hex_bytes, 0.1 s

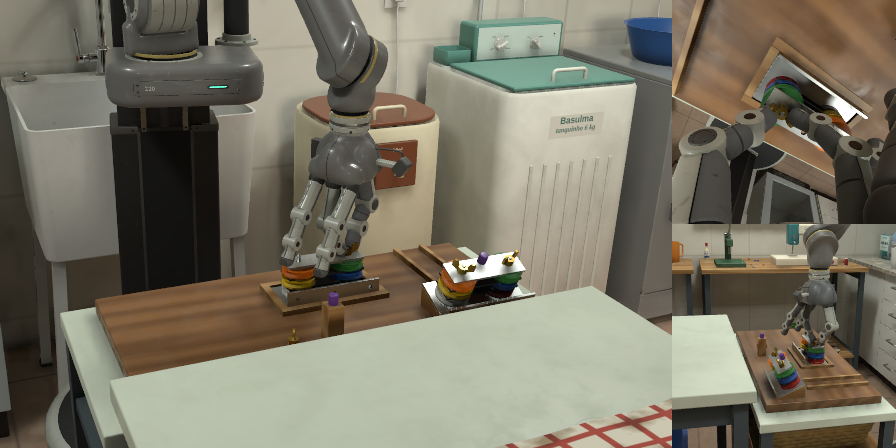R 30 535 1274, 0 100 0, -57 0 -82, 11, tips 0 -19 175, 30 107 170, 0 14 177, -30 108 170. Camera 1439, 1 37 93, 100 -3 0

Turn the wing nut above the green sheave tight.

800800800804801A9BFFF8008008008007C881E8007E97F78007F0811
